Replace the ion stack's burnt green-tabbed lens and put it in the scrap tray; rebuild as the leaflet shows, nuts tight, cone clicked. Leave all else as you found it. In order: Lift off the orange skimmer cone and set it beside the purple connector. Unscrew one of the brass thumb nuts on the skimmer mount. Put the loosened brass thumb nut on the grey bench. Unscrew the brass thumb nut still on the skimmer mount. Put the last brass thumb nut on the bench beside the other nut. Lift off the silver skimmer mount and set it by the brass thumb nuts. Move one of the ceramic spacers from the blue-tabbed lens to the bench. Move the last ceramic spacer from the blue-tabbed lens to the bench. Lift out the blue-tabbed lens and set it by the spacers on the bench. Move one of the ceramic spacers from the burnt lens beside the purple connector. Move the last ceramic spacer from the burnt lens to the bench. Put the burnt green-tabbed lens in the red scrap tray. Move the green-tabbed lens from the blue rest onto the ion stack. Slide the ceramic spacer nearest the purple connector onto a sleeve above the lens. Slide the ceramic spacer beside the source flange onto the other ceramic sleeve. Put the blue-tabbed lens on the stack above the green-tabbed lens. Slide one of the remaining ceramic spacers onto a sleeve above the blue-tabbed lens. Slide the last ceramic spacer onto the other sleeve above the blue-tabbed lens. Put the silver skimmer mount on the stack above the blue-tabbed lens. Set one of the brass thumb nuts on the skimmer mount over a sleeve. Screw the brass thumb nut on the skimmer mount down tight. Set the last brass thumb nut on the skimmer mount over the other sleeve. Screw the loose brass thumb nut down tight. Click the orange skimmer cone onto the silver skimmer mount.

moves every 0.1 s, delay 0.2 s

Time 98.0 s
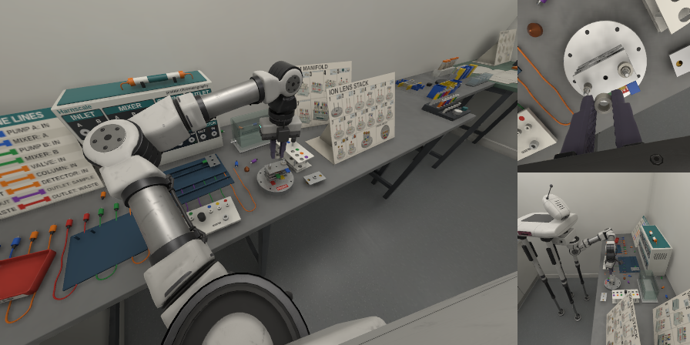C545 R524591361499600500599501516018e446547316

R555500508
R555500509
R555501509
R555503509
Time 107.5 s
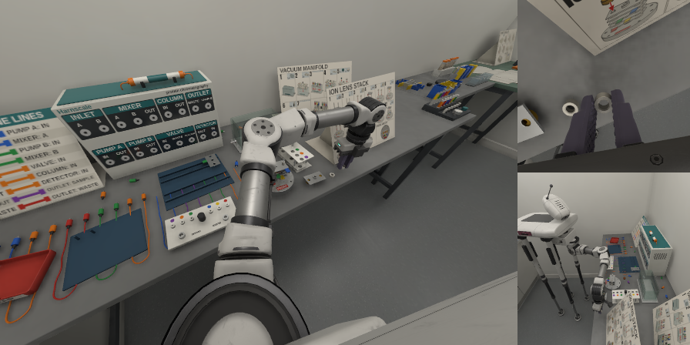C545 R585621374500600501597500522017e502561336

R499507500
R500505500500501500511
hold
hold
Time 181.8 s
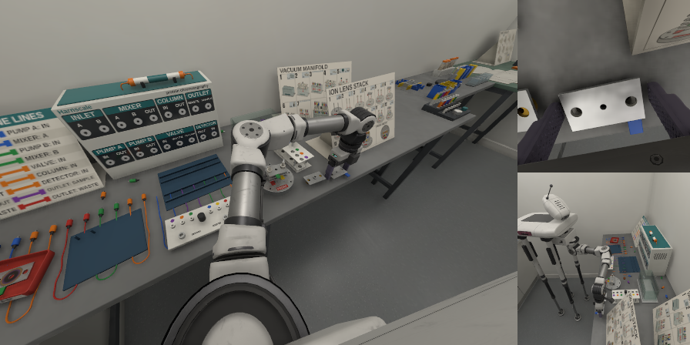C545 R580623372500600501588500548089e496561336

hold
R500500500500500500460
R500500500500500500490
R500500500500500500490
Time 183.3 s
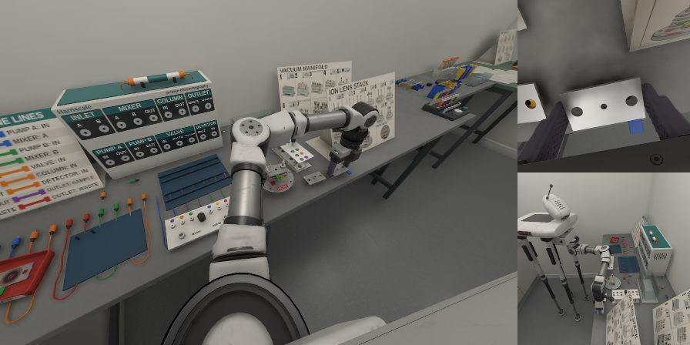C545 R580615372500600501588500548075e496556335

R475454497500502500500
R464463494500502500500
R453477493500502500500
R448487492
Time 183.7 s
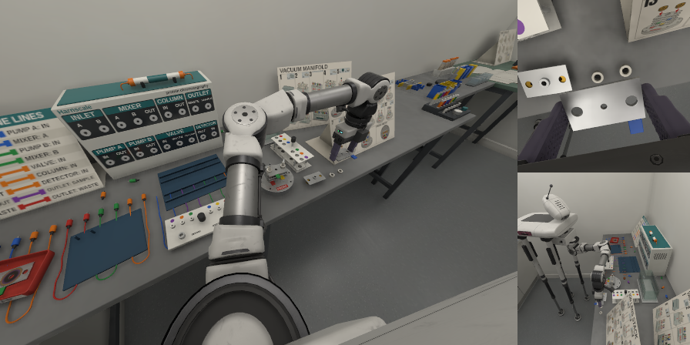C545 R573596371500600501589500546075e489547332

R445495491499502501500
R445498491499502501500
R445500491500502500500
R445500491500502500500e451504480
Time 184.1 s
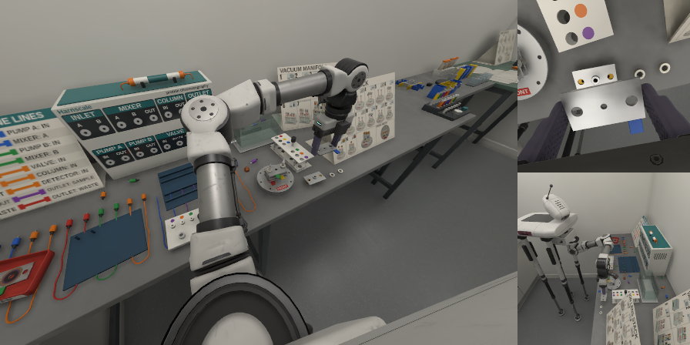C545 R550591367500600501590500543075e469544327

R445500491e454505478
R448500492499502500500e458506477
R455504493
R465508494
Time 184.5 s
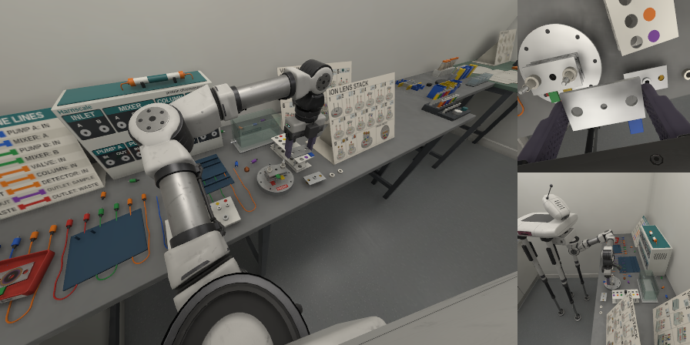C545 R530591364500600501591500541075e449545318

R479511497
R491510499
R498507500
hold
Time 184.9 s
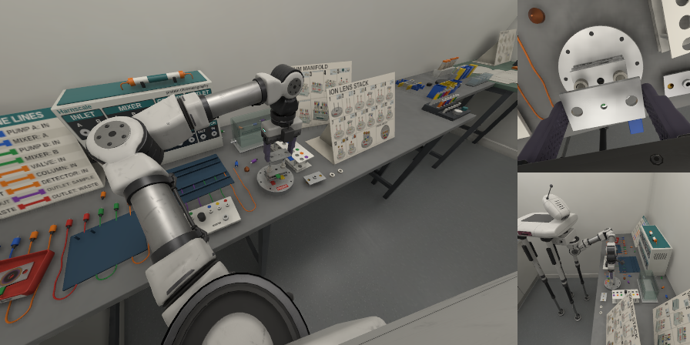C545 R518594362500600500591500540075e442548313

R500500500
hold
hold
R500507500497500499500
R500514500493500497500
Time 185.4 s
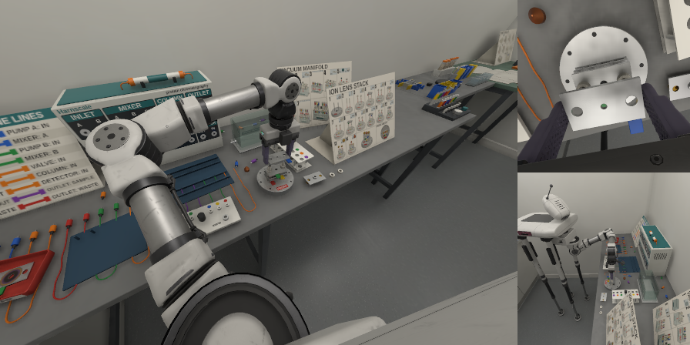C545 R518596362500600500591500540075e441548313

R500516500491500496500
R500512500492500496500
R500507500495500498500
R500505499
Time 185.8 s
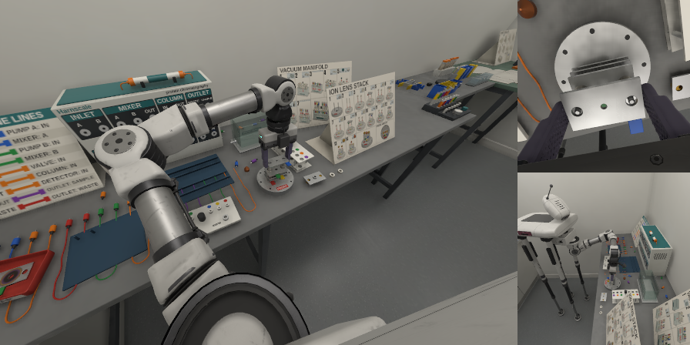C545 R518601362505599489591500541075e441553315

hold
R500501500
R501500499
R501500497
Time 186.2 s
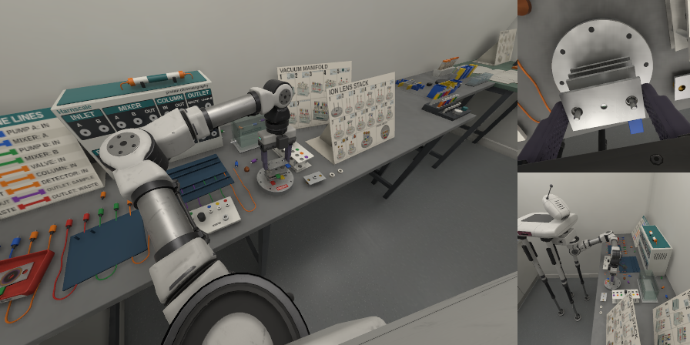C545 R518602362505599488591500540075e441554315

R502500498502500500500
R502500500504500501500
R500500499505500502500
R498501498505500502500
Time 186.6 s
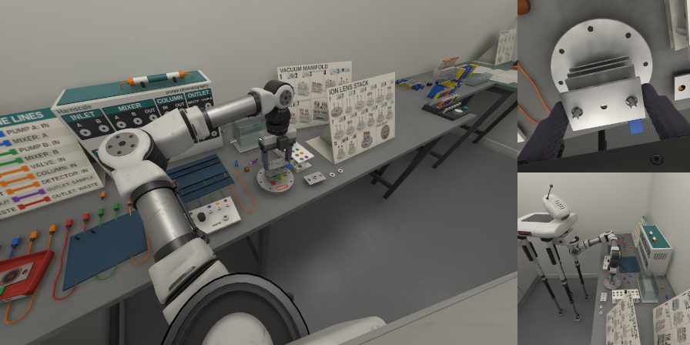C545 R518603362504600492592500540075e441554315

R499501499504500502500
R501501500503500502500
R501502501503500502500
R500502500504500502500
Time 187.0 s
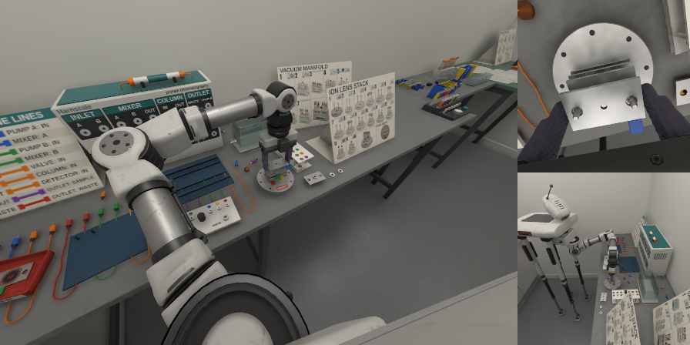C545 R518603362501600498591500540075e441552314

R499501500
hold
hold
hold
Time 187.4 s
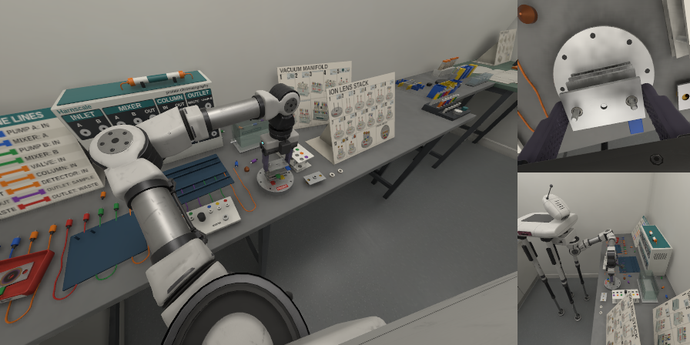C545 R518603362499600501591500540075e440551314

R500504500
R500507500
R500508500
R500505501500500500514
R500503500
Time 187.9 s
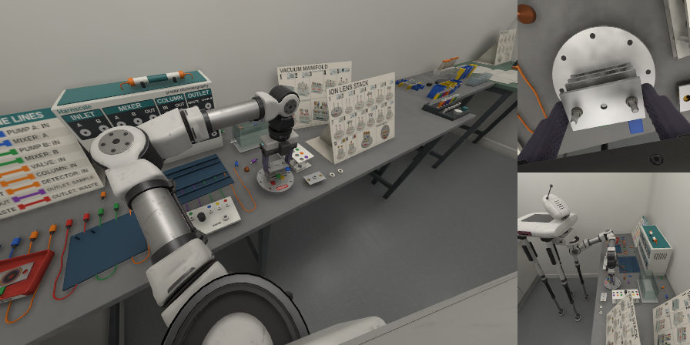C545 R518606362500600501592500540075e440552314

hold
hold
hold
hold
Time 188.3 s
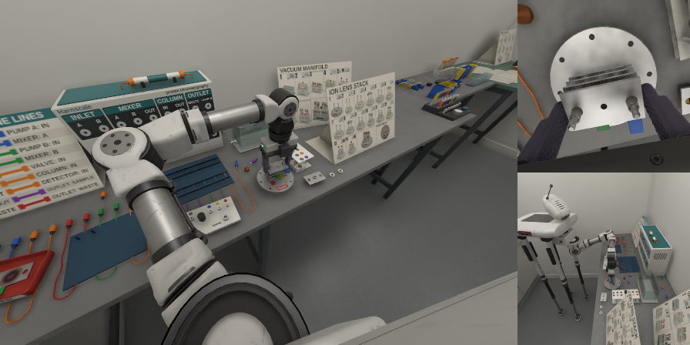C545 R518606362499600501592500540082e440552314

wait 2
R500497500
R500492500
R500486500
R500482500
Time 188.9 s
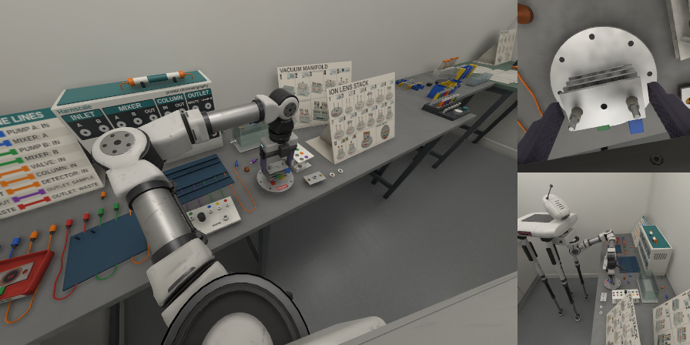C545 R518605362500600501591500540089e440552314

R500477500
R502474501500500500460
R514475502500500500460
R529480504500500500460e524491515
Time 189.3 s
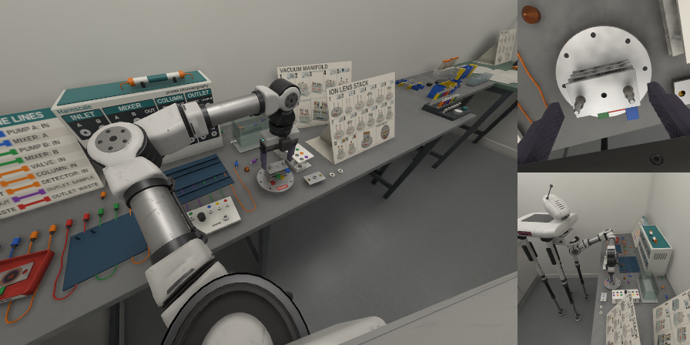C545 R518598362500600501591500540089e441548313

R544488506e535495523
R553496507500500500460
R558500507500500500463
R558501507
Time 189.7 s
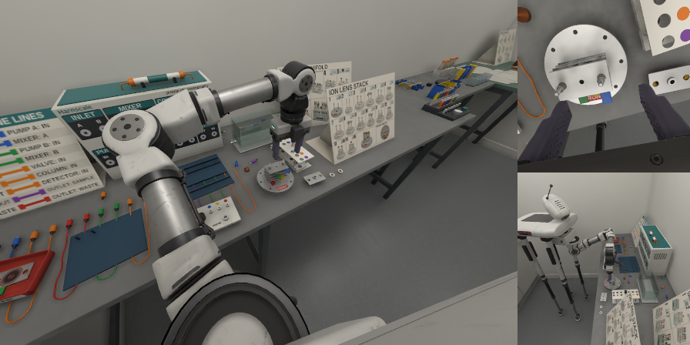C545 R531591364500600500591500540058e454545321

R558501507
R557503507
R555511507
R551521506
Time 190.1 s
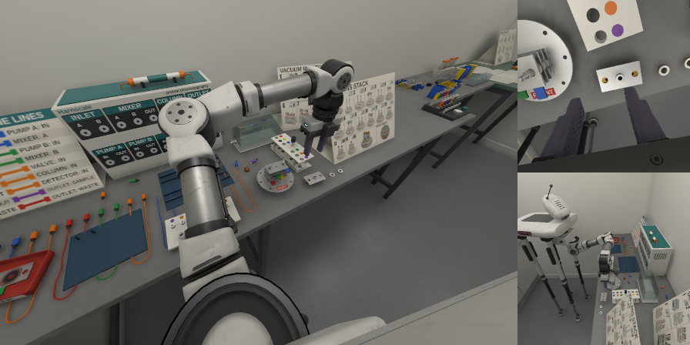C545 R557591367499600500591500541028e475544329

R540535505
R528545504
R514546502
R505540501
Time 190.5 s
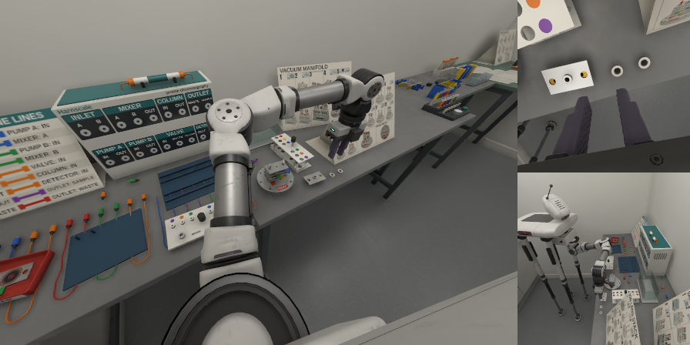C545 R573601368499600500591500540028e490551334

R500529500
R500518500
R500508500
hold
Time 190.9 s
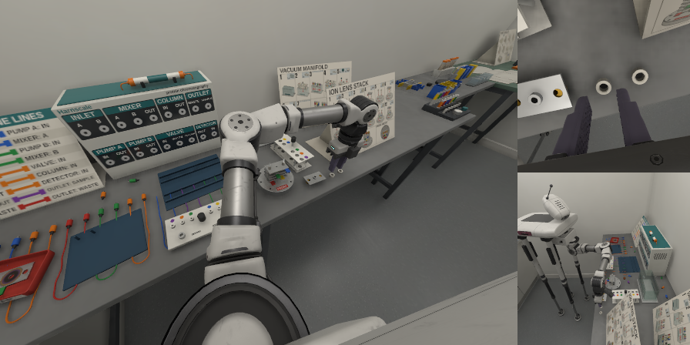C545 R575616369500600501591500540028e490556335

hold
hold
R500510500
R500519501
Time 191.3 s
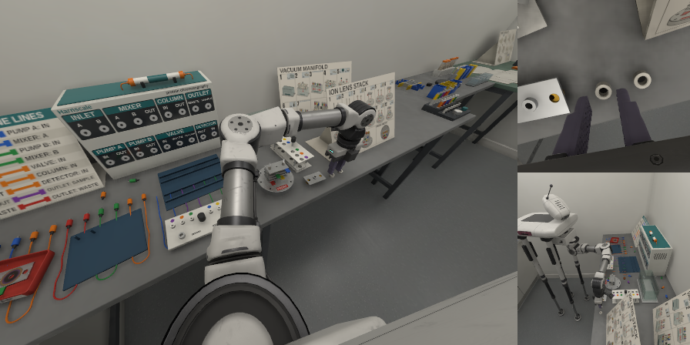C545 R575617369500600501591500540028e490557335

R500520501
R500512500
R500505500
hold
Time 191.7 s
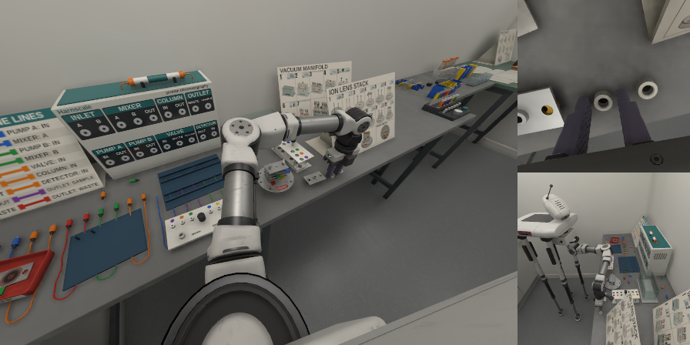C545 R575624369500600501591500540028e490560336

hold
R500500500500500500472
hold
hold
hold
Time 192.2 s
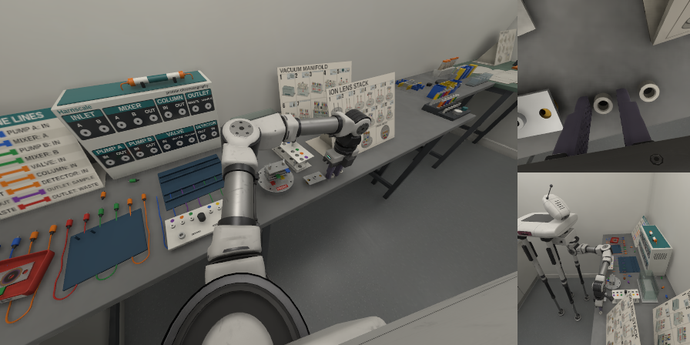C545 R575624369500600501591500540024e490560336

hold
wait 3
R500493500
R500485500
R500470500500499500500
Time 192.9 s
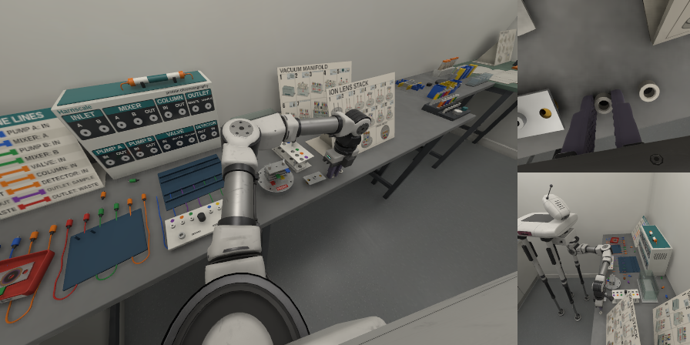C545 R575623369500600501591500540017e490560336

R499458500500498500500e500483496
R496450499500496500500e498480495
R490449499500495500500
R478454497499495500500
